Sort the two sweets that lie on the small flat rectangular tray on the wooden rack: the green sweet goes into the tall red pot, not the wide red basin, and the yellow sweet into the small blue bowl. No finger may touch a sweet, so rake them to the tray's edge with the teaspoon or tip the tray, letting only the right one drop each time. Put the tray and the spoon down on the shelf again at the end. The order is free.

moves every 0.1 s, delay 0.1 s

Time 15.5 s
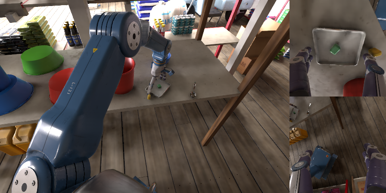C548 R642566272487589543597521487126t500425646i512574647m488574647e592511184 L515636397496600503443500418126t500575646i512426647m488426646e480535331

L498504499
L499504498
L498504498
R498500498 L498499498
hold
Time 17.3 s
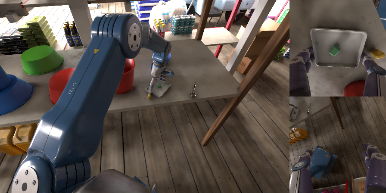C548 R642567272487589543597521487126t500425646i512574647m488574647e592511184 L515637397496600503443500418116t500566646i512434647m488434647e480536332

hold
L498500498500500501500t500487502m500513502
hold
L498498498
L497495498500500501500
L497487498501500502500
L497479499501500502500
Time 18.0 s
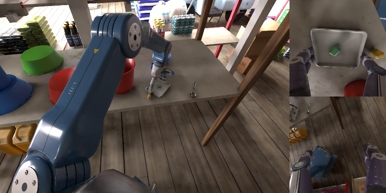C548 R642567272487589543597521487126t500425646i512574647m488574647e592511183 L515636397495600503443500418115t500567646i512434647m488435647e480535330

L497474499501500503500
L496471499502500504500
L496472499503500504500
L496474500504500505500
L496477500504500507500
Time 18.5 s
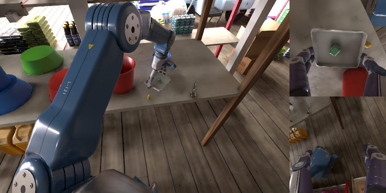C548 R642567272487589543597521487126t500425646i512574647m488574647e592511184 L514624397490599507442500418115t500567646i512434647m488435647e480530327

L496479499505500508500
L497481499506500508500
L497482499505500507500
L496484499504500507500
L495485500504500506500
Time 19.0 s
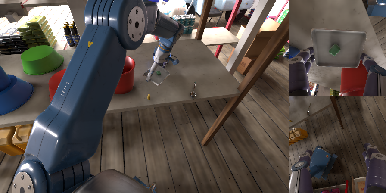C548 R642567272487589543597521487126t500425646i512574647m488574647e592511184 L512612398476596516442499418115t500567646i512434647m488435647e483525322

L495486500504500505500
L496487500504500505500
L496488499503500505500i500508502
L496488499503500504500
L496489500503500504500
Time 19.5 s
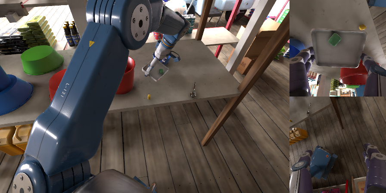C548 R642567272487589543597521487126t500425646i512574647m488574647e592511184 L511606399468592522442499418115t500567646i512434647m488435647e485523319

L496489500503500504500
L497491499502500503500
L498494499502500502500
L498496498
L498498498
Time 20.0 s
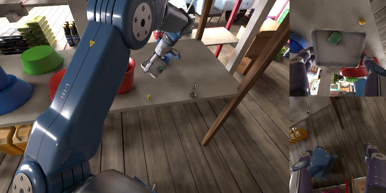C548 R642567272487589543597521487126t500425646i512574647m488574647e592511184 L510602400463589526442499418115t500567646i512434647m488435647e486522318

hold
hold
hold
L494495498501500502500
L488491498503500504500
L480484497506500507500
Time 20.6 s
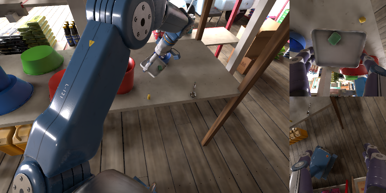C548 R642567272487589543597521487126t500425646i512574647m488574647e592511183 L508600400460588527442499418115t500567646i512434647m488435647e485521317

L472478496508501511500
L466472496509501514500
L462471497510501515500
L459475497511501515500
L458481496511501515500
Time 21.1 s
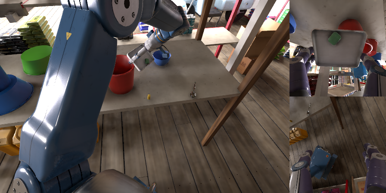C548 R642567272486589543597521487126t500425646i512574647m488574647e592511184 L490587400443570542440500420115t500567646i512434647m488435647e478512311

L455487496511501515500
L453492496510501515500
L454496496510501515500
L458499496510500514500
L469500495510500513500
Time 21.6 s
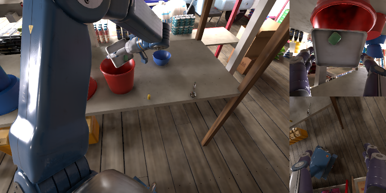C548 R642566272487589543597521487126t500425646i512574647m488574647e592511184 L467583399429545555439499421115t500567646i512434647m488435647e465509311

L481500494510500513500
L492501494510500514500
L500501494510500513500
L503501494509500512500
L503501494508500511500
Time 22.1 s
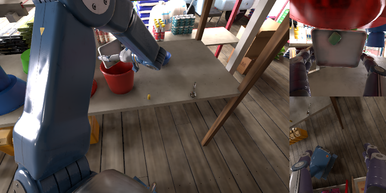C548 R642567272487589543597521487126t500425646i512574647m488574647e592511184 L463583397423520561438499422115t500567646i512434647m488435647e468512315

L501501495506500508500
L500500497504499505500i500507501
L499499498
hold
hold
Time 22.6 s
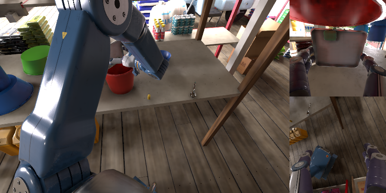C548 R642567272487589543597521487126t500425646i512574647m488574647e592511184 L464584396421507561439499421115t500567646i512434647m488435647e475516317

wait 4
L498498498501500501500
L499499498502500502500
L501500497503500503500
L502500497504500505500
L502500496505500507500
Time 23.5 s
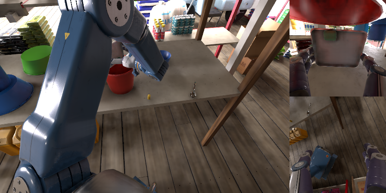C548 R642567272487589543597521487126t500425646i512574647m488574647e592511184 L465584395421502561439500421115t500567646i512434647m488435647e478518318

L502500496505500507500
L502500496505500506500
L502500496505500506500
L502500496505500506500
L501500496504500506500
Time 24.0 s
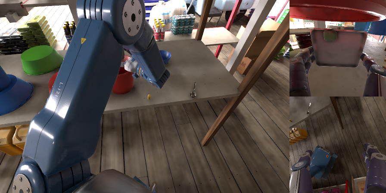C548 R642567272487589543597521487126t500425646i512574647m488574647e592511184 L467584394422487561439499421115t500567646i512434647m488435647e482523321

L501500497504500505500
L501500497504500505500
hold
L499500498502500502500
hold
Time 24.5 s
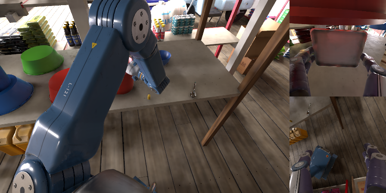C548 R642567272487589543597521487126t500425646i512574647m488574647e592511184 L468584393423478560439499421115t500567646i512434647m488435647e484527323

hold
hold
hold
hold
L501497497498499498500
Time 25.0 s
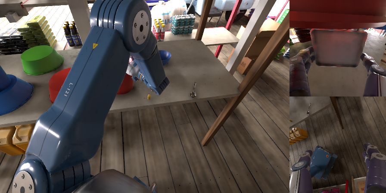C548 R642567272487589543597521487126t500425646i512574647m488574647e592511184 L468584393423477560439499421115t500567646i512434647m488435647e484527323

L504494495496498494500
L508490492492496489500
L511488489489495484500
L513486487487493480500
L514487486486492478500
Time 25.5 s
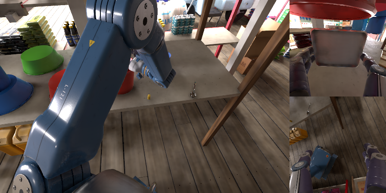C548 R642567272487589543597521487126t500425646i512574647m488574647e592511184 L472581390417499556444499417115t500567646i512434647m488435647e487516310

L513492484487492478500
L512499482487490477500
L510507480489488477500
L509515477490487477500
L507520474491486478500
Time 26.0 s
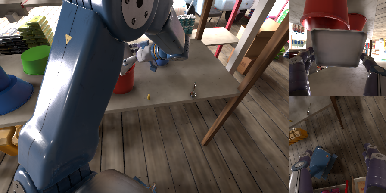C548 R642567272487589543597521487126t500425646i512574647m488574647e592511184 L479582380418544536459500409115t500567646i512434647m488435647e484508301

L507523472492485477500
L506524471494484478500
L506526470495484477500
L505529473496484477500
L503532478497484477500
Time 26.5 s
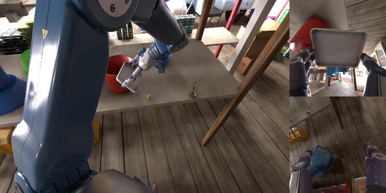C548 R642567272487589543597521487126t500425646i512574647m488574647e592511184 L483594367435575512482500402115t500567646i512434647m488435647e478506301

L499537486499483477500
L496542493500483477500
L494543498501484478500
L494542501502485480500
L495538502503487483500
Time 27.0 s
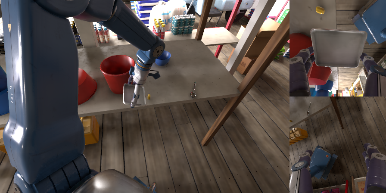C548 R642567272486589543597521487126t500425646i512574647m488574647e592511184 L485616360470595496512500401115t500567646i512434647m488435647e458508312

L496531502503491487500
L497523502503495492500
L498517501502498495500
L499513501501500497500
L499511501501500498500
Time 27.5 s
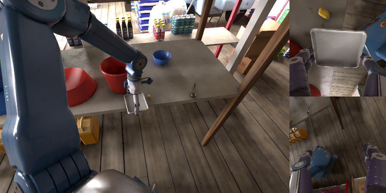C548 R642567272487589543597521487126t500425646i512574647m488574647e592511184 L485633362493600497526499403115t500567646i512434647m488435647e443518323

L498507500501500498500
L497505499
hold
hold
hold
